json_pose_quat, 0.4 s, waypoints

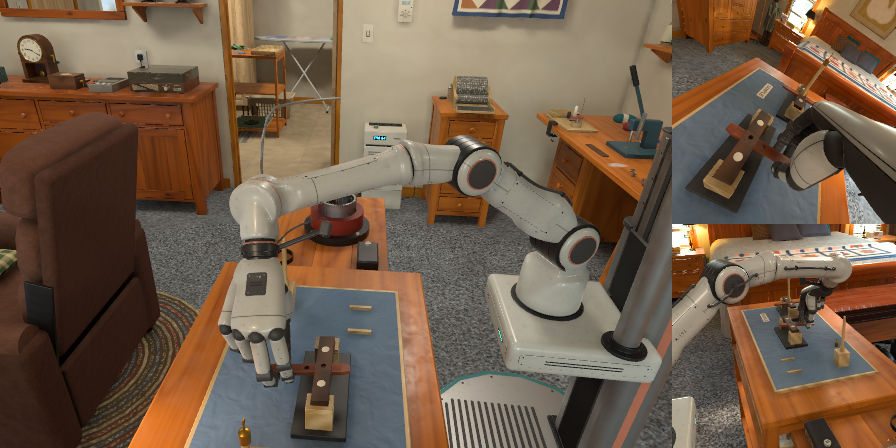R 644 414 913, -13 1 -99, -5 100 1, 14, tips 22 46 176, 34 82 178, 8 82 178, -14 60 79, -31 60 72. Camera 497 995 1508, 9 -88 -47, -99 -11 2
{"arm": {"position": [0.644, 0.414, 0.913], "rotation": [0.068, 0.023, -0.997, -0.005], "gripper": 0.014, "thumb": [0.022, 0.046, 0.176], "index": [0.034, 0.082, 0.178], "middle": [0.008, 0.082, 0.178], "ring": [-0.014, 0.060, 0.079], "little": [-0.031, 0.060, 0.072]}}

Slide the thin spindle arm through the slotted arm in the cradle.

{"arm": {"position": [0.642, 0.415, 0.919], "rotation": [0.014, 0.034, -0.999, -0.004], "gripper": 0.001, "thumb": [0.024, 0.067, 0.170], "index": [0.032, 0.072, 0.175], "middle": [0.008, 0.072, 0.173], "little": [-0.031, 0.059, 0.072]}}
